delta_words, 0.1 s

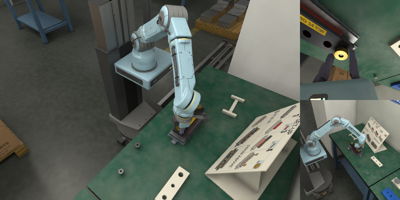R 118 734 527, -2 100 1, 21 1 -98, 41. Base. Camera 1630, -2 72 70, 100 2 0

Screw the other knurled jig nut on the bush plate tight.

R right 8 away 4 ccw 27 B500500500
